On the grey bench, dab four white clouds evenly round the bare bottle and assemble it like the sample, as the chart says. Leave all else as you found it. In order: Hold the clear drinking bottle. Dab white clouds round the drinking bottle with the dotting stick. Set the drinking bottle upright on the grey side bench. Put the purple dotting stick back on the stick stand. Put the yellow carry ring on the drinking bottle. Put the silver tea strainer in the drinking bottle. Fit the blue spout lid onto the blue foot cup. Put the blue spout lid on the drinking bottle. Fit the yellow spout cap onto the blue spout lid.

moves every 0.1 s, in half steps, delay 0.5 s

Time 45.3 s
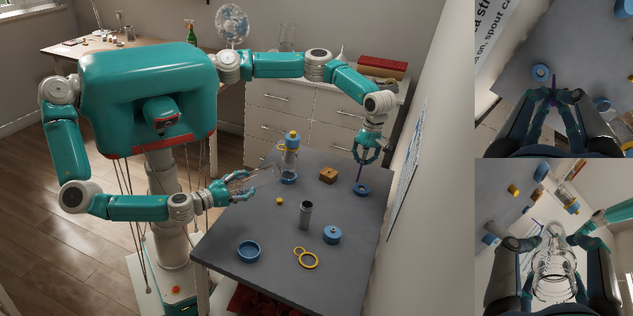C535 R507661451585500553501400499050t500468622i532500622m500532622r468500622e391661435 L609664484500600500452500412001t500506622i507500622m500492622r493500622e571605546

R499496501490500493500i458497474m503460476r539497478 L497506500i470498474r531498473
R500496503490500493500i458497474m503460476r539497478 L499498501i470498474r531498473
R500496503491500494500i458497474m503460476r539497478 L500488503i470498474r531498473
R499496501491500494500i458497474m503460476r539497478 L497474500i470498474r531498473
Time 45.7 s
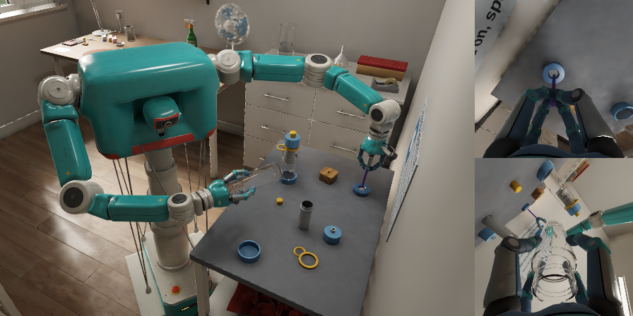C535 R508661451585500553497400505050t500468622i532500622m500532622r468500622e391662435 L614675488500600500452500412001t500506622i507500622m500492622r493500622e571609545

R497496500491500494500i458497474m503460476r539497478 L493456496i470498474r531498473
R499496501491500494500i458497474m503460476r539497478 L481444490i470498474r531498473
R500498503493500493500i458497474m503460476r539497478 L463440478i470498474r531498473
R500498503491500492500i458497474m503460476r539497478 L443442464i470498474r531498472
